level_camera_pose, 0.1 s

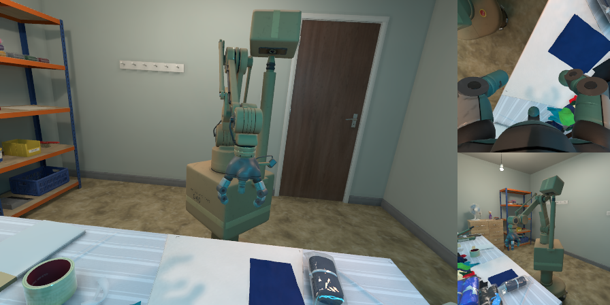R 56 288 599, 0 100 -4, -8 -4 -100, 84, tips 0 -53 119, 45 26 119, -45 26 120. Camera 1218, 2 26 97, 100 -7 0
R514572400500600496492496400084t500500500i500500500m500500500

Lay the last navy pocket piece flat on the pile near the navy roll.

R513571400500600496492496400090t500498500i503502500m497502500
